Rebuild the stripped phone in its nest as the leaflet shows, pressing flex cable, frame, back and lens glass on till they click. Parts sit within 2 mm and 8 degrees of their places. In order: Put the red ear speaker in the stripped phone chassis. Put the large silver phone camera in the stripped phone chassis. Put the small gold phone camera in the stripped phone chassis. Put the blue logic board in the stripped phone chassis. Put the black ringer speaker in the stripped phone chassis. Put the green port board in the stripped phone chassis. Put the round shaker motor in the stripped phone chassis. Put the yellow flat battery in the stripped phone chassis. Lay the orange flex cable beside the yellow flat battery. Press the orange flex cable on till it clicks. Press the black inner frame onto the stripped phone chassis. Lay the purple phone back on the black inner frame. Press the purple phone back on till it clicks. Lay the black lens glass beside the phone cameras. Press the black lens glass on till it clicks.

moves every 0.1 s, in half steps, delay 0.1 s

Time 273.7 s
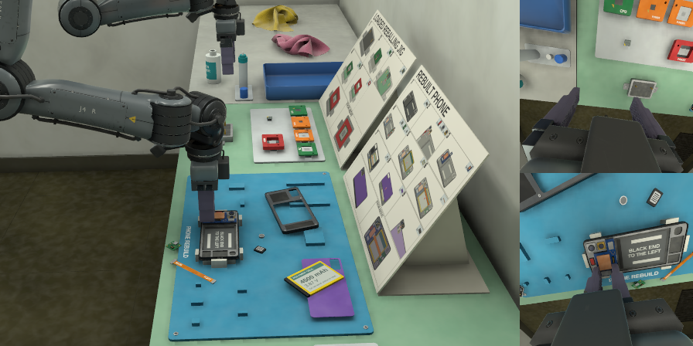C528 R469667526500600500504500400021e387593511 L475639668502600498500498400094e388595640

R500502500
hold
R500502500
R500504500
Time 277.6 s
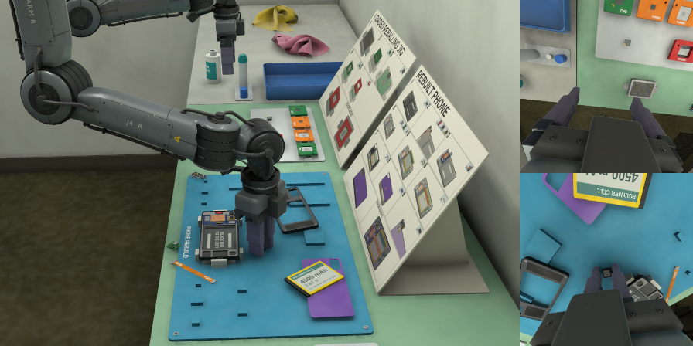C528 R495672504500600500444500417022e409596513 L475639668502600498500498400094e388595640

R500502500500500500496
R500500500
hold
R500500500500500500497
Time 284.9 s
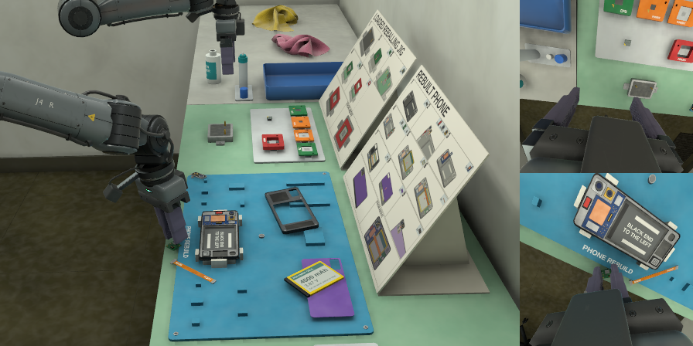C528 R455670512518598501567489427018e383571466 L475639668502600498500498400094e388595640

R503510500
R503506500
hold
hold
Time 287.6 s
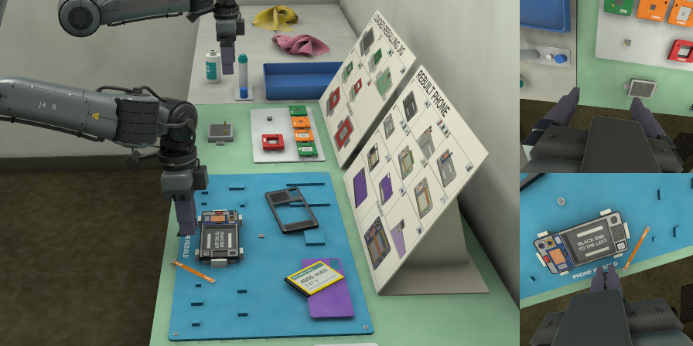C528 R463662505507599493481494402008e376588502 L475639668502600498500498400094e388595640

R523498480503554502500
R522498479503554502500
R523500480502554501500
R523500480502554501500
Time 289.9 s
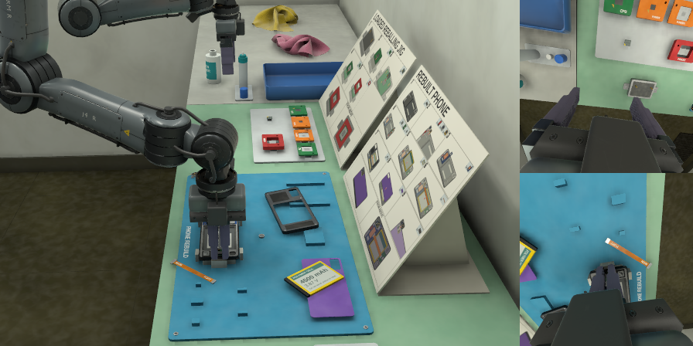C528 R476667493500600500400500496008e393595523 L475639668502600498500498400094e388595640

hold
R500502500
hold
R500500500500500500505
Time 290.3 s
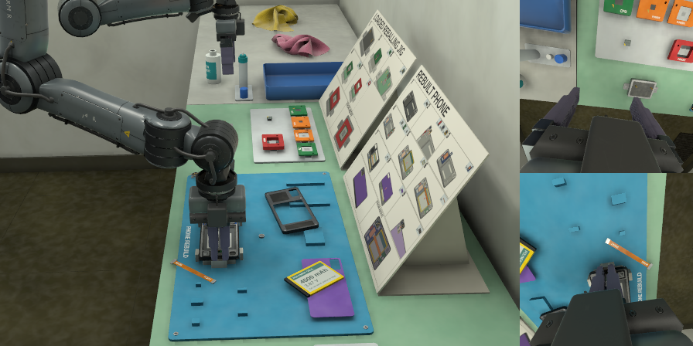C528 R476668493500600500400500496008e393595523 L475639668502600498500498400094e388595640

R500500500
hold
hold
hold
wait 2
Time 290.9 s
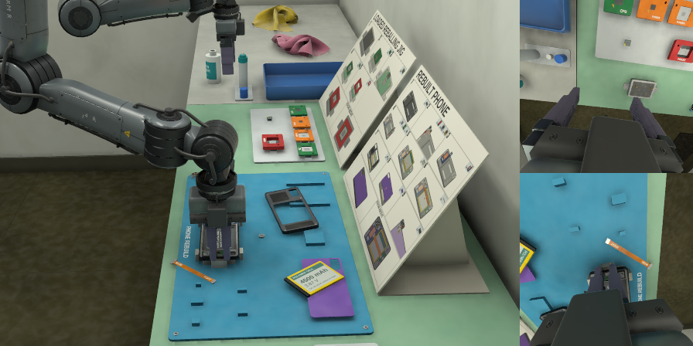C528 R476668493500600500400500496013e393595523 L475639668502600498500498400094e388595640

hold
R504486505500508500500
R512474514500516500506
R528478532500524500500
R542488548500528500500
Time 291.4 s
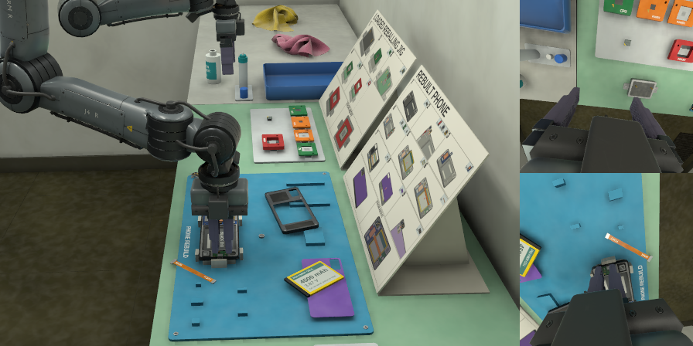C528 R480664497500600500400500507013e394595524 L475639668502600498500498400094e388595640

R547496557500530500500
R549500558500532500500
R543504552500532500500
R538506545500530500500
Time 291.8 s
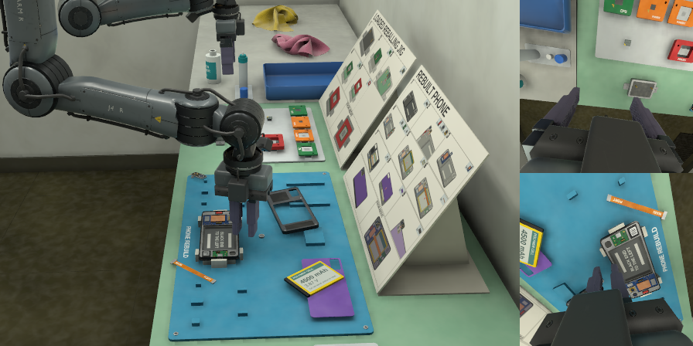C528 R490664509500600500405500531019e401596521 L475639668502600498500498400094e388595640

R530512536500530500500
R520520526501530498500
R510520513501522498500
R504516505500514500500
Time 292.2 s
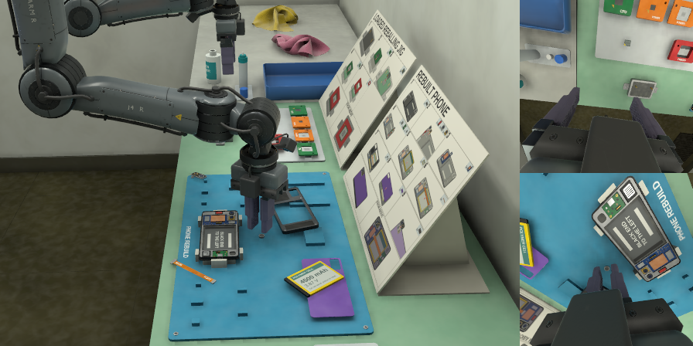C528 R495667515500600500414500551019e406596522 L475639668502600498500498400094e388595640

R502510501
hold
hold
hold
R500506500
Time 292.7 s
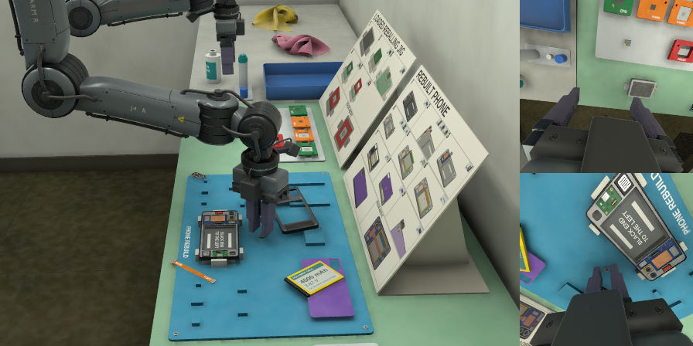C528 R495669515500600500415500553019e406596522 L475639668502600498500498400094e388595640

R500512500
R500512500
R500510500
R500508500
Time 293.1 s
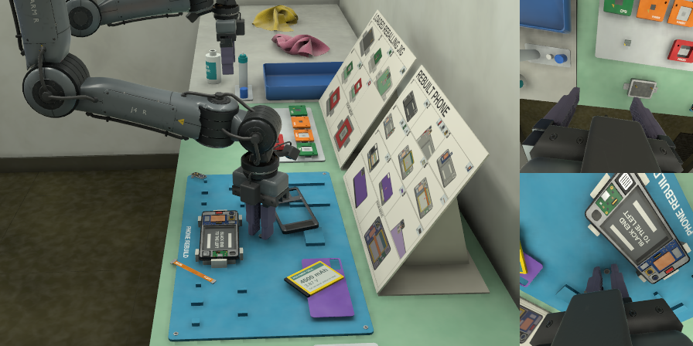C528 R495671515500600500415500553019e407596522 L475639668502600498500498400094e388595640

hold
R500502500
R500502500500500500497
hold
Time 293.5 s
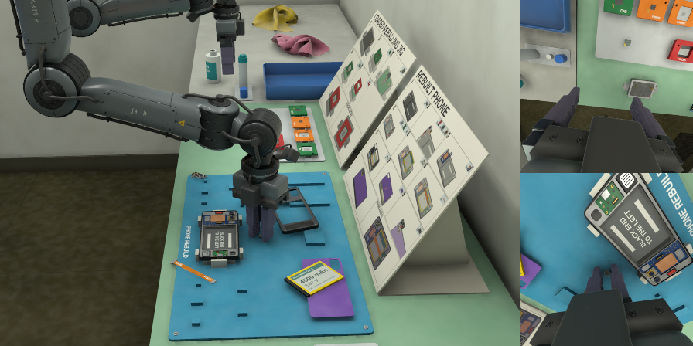C528 R495672515500600500415500553019e407596522 L475639668502600498500498400094e388595640

hold
R500500500500500500497
hold
R500500500500500500497
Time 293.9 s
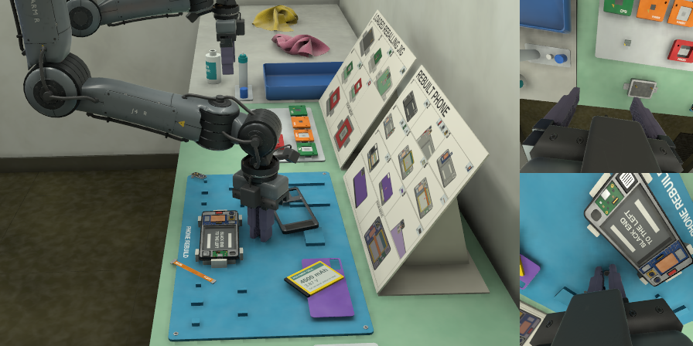C528 R495672515500600500415500553013e407596522 L475639668502600498500498400094e388595640

hold
R500500500500500500497
hold
hold
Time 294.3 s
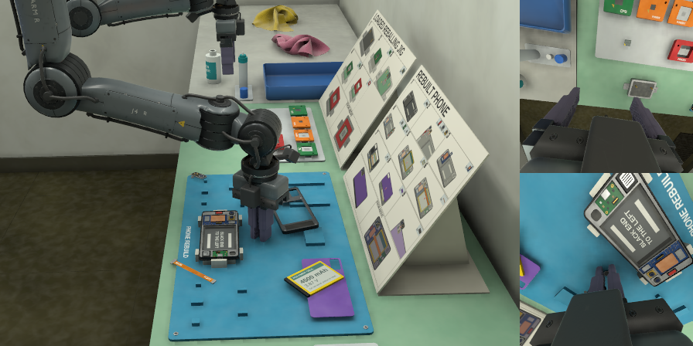C528 R495672515500600500415500553010e407596522 L475639668502600498500498400094e388595640

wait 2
R498486499500494500500
R498470496500488500500
R491464485500482500500
R484466475500476500500
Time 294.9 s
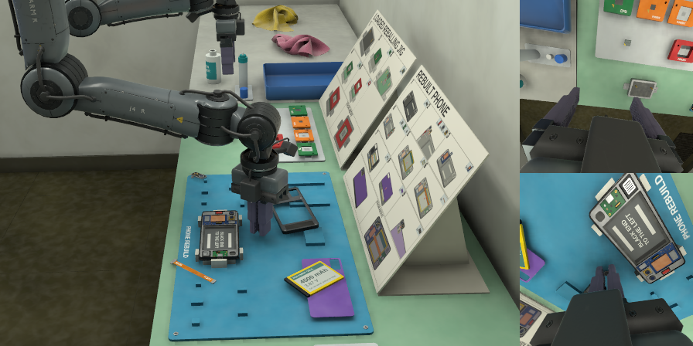C528 R494667514500600500411500545010e405596521 L475639668502600498500498400094e388595640

R475476463500472500500
R469486455500470500500
R470494454500472500500
R472498458500472500500
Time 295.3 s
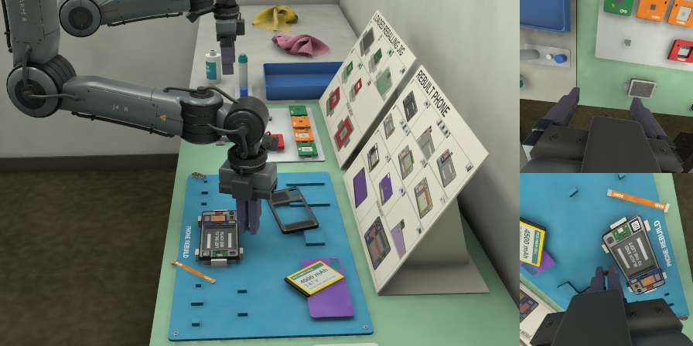C528 R488663505500600500403500525010e399596522 L475639668502600498500498400094e388595640

R475500463500472500500
R477504464500472500500
R482510471500472500500
R489516481500474500500
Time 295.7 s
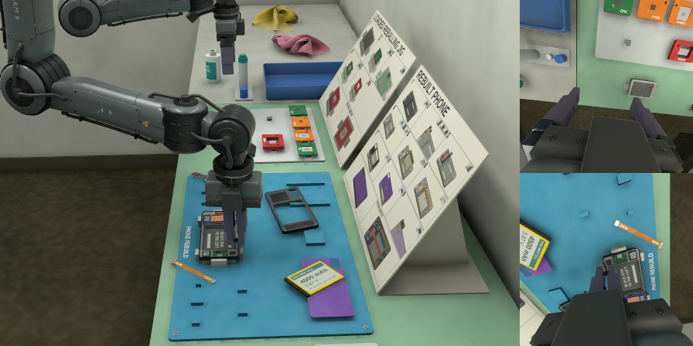C528 R483664497501600500400501503010e397595523 L475639668502600498500498400094e388595640

R493516492499486502500
R497514498499496502500
R500508500
hold
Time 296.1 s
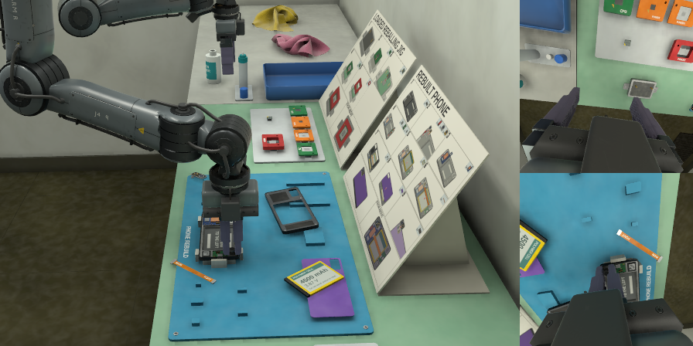C528 R482667496500600500400500496010e397595522 L475639668502600498500498400094e388595640

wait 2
R500502500
R500504500e502500494
R500504500e502500494
R500502497e501500498
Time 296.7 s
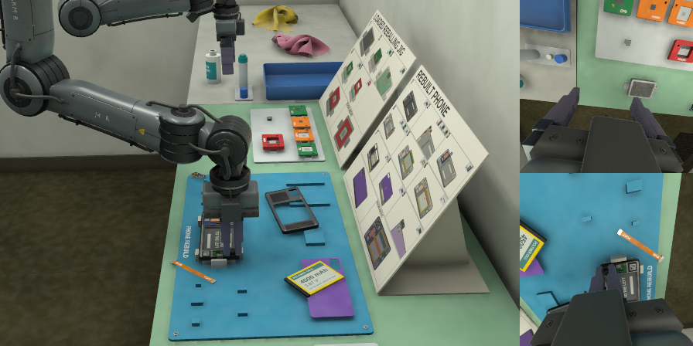C528 R482667496500600500400500496010e397595521 L475639668502600498500498400094e388595640

R500502500501500498500e502500501
hold
hold
R500500500500500500505
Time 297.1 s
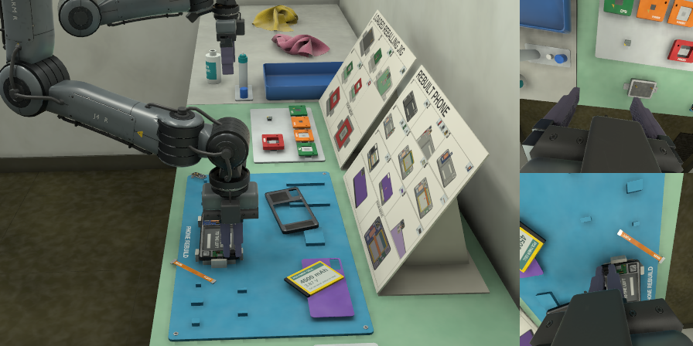C528 R482668496501600500400501496010e397595521 L475639668502600498500498400094e388595640

hold
hold
hold
hold
hold
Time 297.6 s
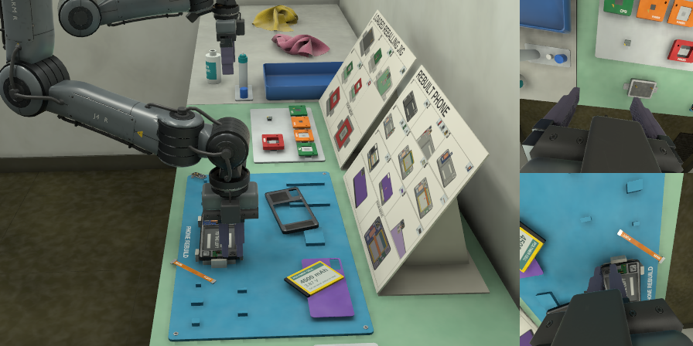C528 R482668496501600500400501496015e397595521 L475639668502600498500498400094e388595640

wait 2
R501488498500488500500
R505478496500474500540
R516478492500462500540
R526484490500452500540
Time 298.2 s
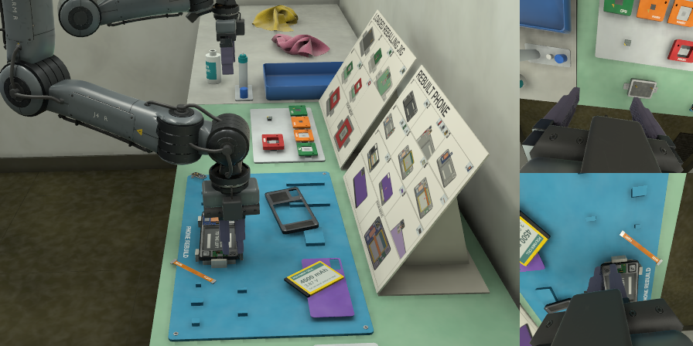C528 R483665495501600500402501483015e399596522 L475639668502600498500498400094e388595640

R531490486500448500540
R534494483500448500535
R536498483500448500500
R536500483500448500500
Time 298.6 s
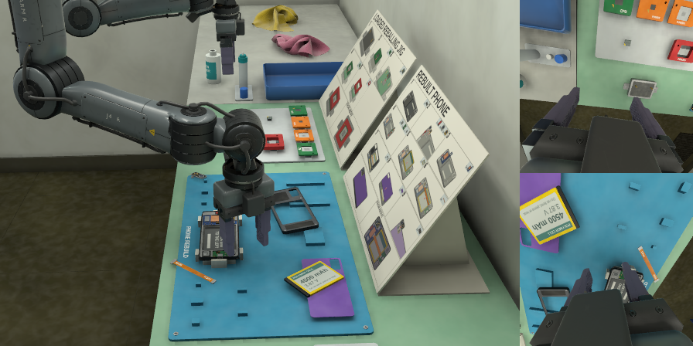C528 R490663492501600500416501445069e408596518 L475639668502600498500498400094e388595640

R536500483500450500500
R535500484500450500500
R536500483500448500500
R536500483500448500500
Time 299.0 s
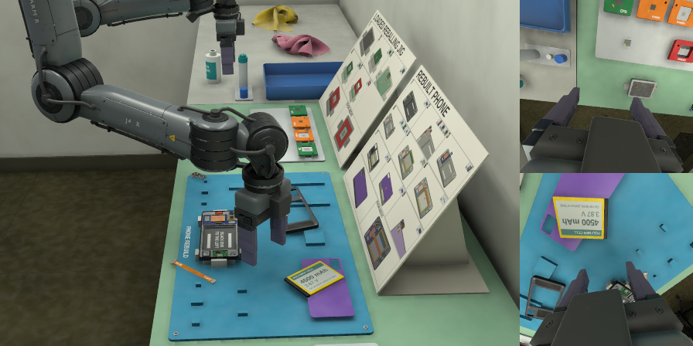C528 R498663488500600500444501417070e417595512 L475639668502600498500498400094e388595640

R535498484500450500500
R535498484500450500500
R535500484500448500500
R534500483500448500500
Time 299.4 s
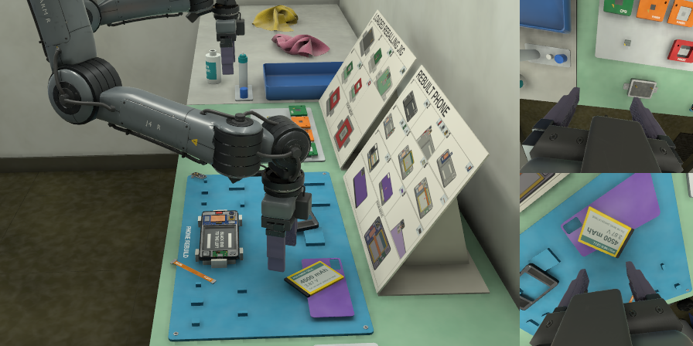C528 R506663485500600500481500402070e426592504 L475639668502600498500498400094e388595640

R532500485500448500500e540478455
R530500488500448500500
R528502487500450500500
R525506487501450498500
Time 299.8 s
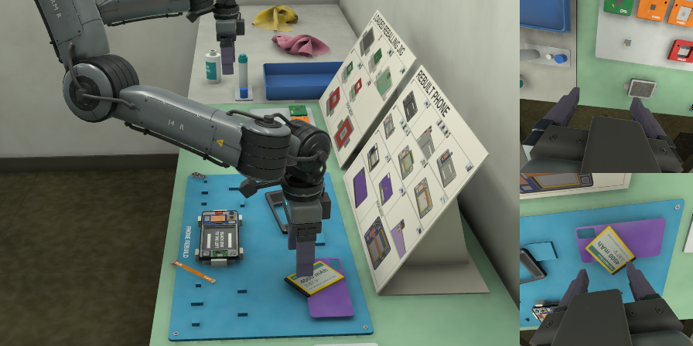C528 R513663481500600500522500402070e435587495 L475639668502600498500498400094e388595640

R521510489501448498500
R516512492500450500500
R510514497500464500500
R503512500500480500500
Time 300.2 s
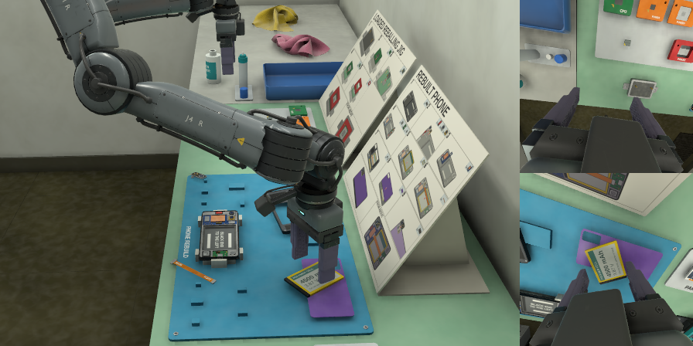C528 R518665479500600500557500418070e440582488 L475639668502600498500498400094e388595640

R500508500500492500500
R500502500
hold
hold
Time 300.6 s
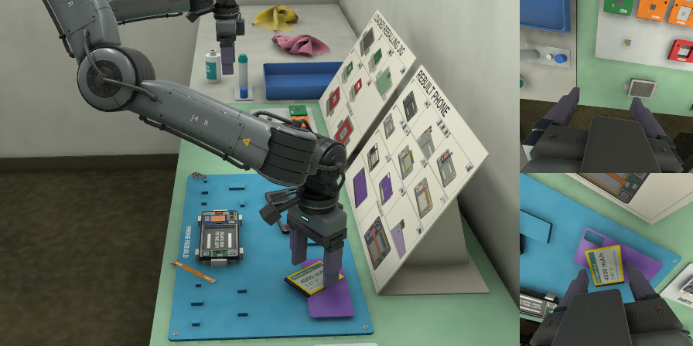C528 R518667479500600500562500421070e441582488 L475639668502600498500498400094e388595640

hold
hold
R500506500
R500512500
R500512500
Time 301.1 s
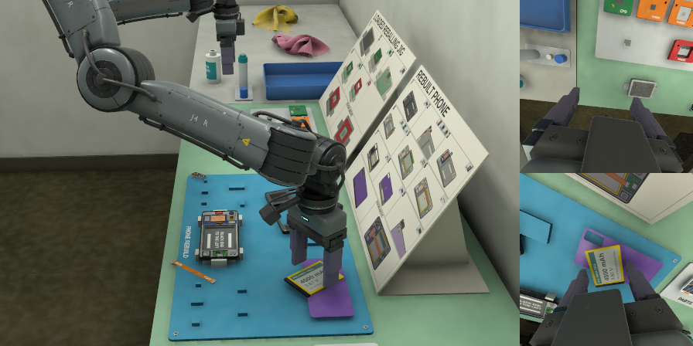C528 R517668479500600501561500421070e441582488 L475639668502600498500498400094e388595640

R500510500
R500508500
hold
R500502500
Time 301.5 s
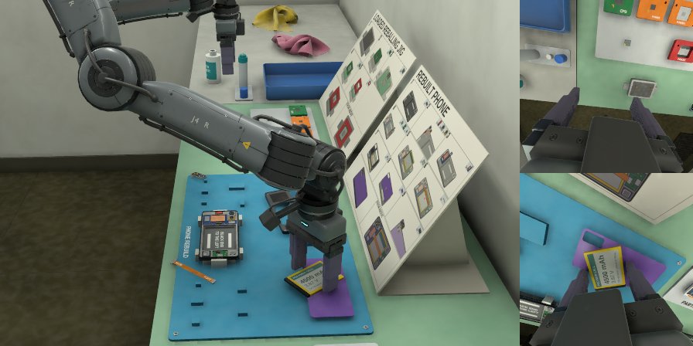C528 R517670479500600500561500421070e441581488 L475639668502600498500498400094e388595640

R500502500500500500497
R500502500500500500496
R500500500
hold
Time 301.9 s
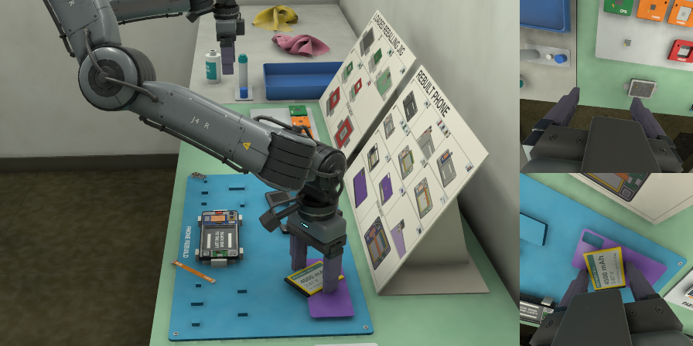C528 R518670479500600500561500421068e441581488 L475639668502600498500498400094e388595640

R500500500500500500497
hold
R500500500500500500497
hold
hold
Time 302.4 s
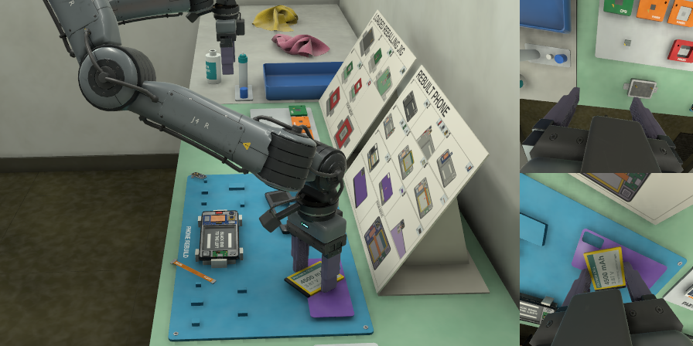C528 R518670479500600500561500421061e441581488 L475639668502600498500498400094e388595640

hold
R499486502500510500500
R496472505500524500500
R486468512500538500500
R472474519500548500500
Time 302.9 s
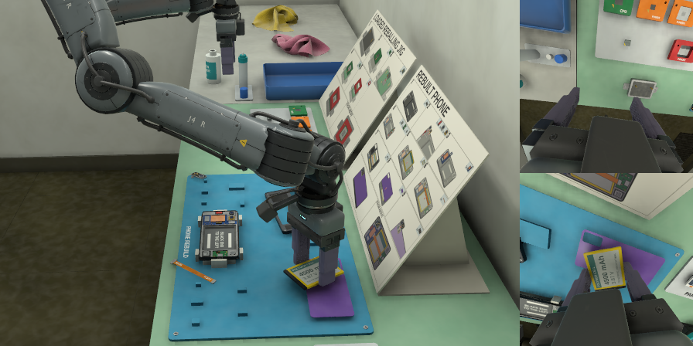C528 R516665480500600500547500412061e438584490 L475639668502600498500498400094e388595640

R463482527500554500500
R459490529499554502500
R458494531500554500500
R457498530500552500500
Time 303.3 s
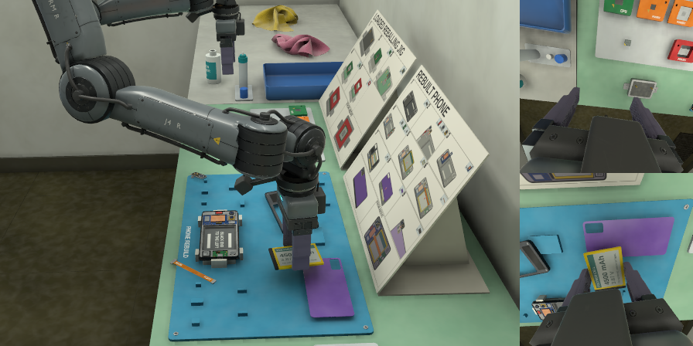C528 R508662487501600500507500400061e427591502 L475639668502600498500498400094e388595640

R455500531502552501500
R457500532502552501500
R457500532500554500500
R457500530500554500500
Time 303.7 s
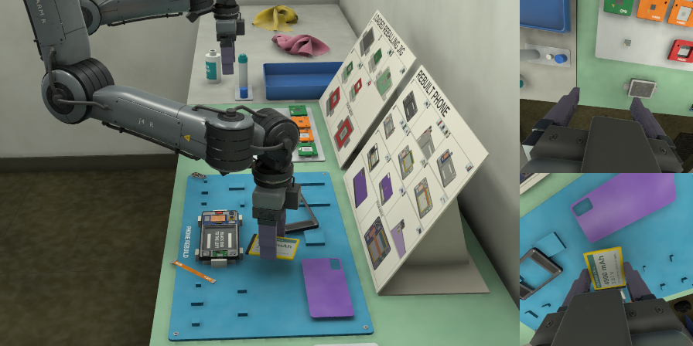C528 R498662494500600501466501406061e416595513 L475639668502600498500498400094e388595640

R457500530500552500500
R458500531500552500500
R460500532500552500500
R458500531500552500500
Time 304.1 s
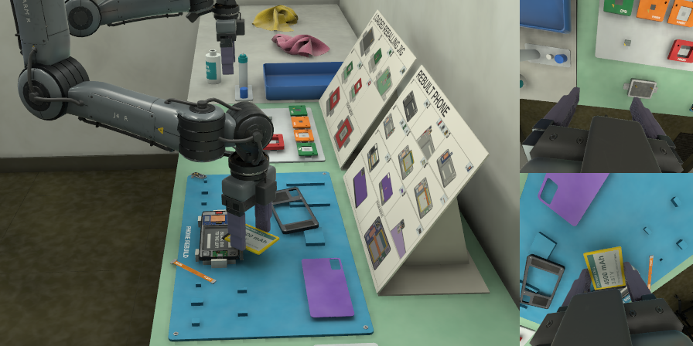C528 R488662501501600500431501428061e404596520 L475639668502600498500498400094e388595640

R459500529500552500500
R463502527500552500500
R468504525500552500500
R470506522500552500500
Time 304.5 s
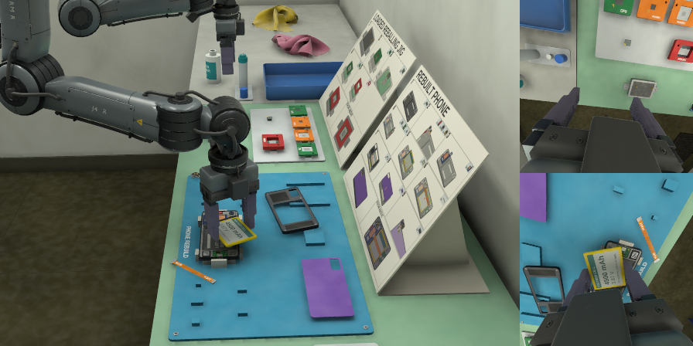C528 R480662506501600500410501457061e395595522 L475639668502600498500498400094e388595640

R474512518500552500500
R480516512500550500500
R492516507500532500500
R499514502
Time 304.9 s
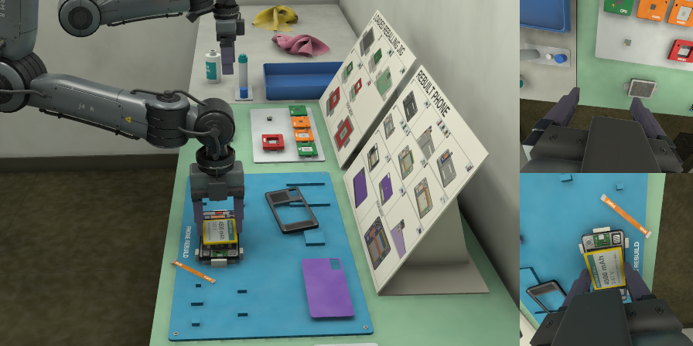C528 R475666510501600500400501495061e387594522 L475639668502600498500498400094e388595640

R501508498500502500500
R500504500
hold
hold
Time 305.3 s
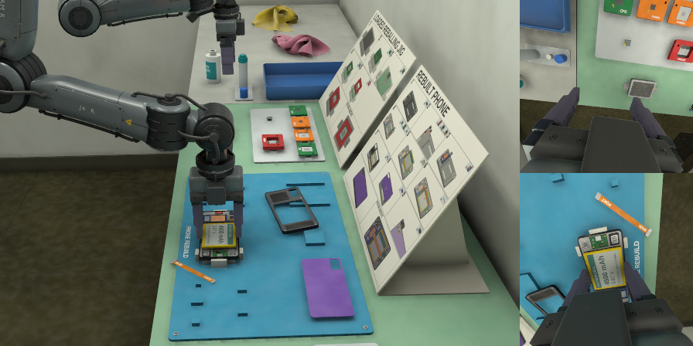C528 R475667510501600500400501496061e387594522 L475639668502600498500498400094e388595640

hold
R500502500
hold
R500502500
R500504500
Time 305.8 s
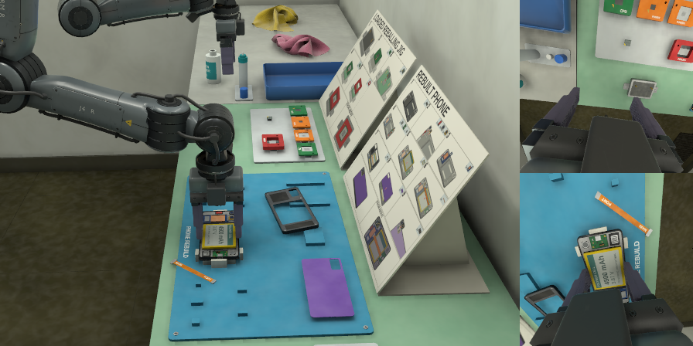C528 R475667510501600500400501496061e387594522 L475639668502600498500498400094e388595640

hold
hold
hold
R500500500500500500504
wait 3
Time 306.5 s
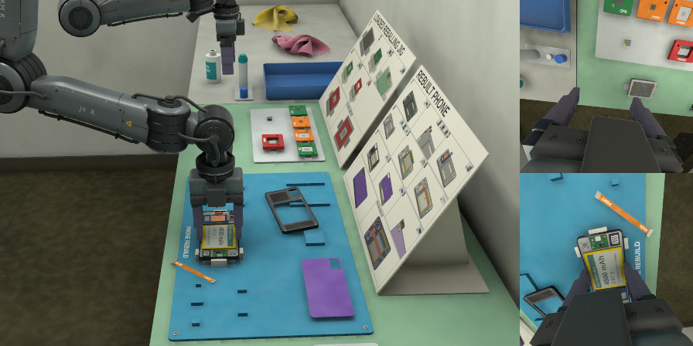C528 R475668510501600500400501496062e388594521 L475639668502600498500498400094e388595640

hold
hold
R495488496500490500500
R488476493500478497460
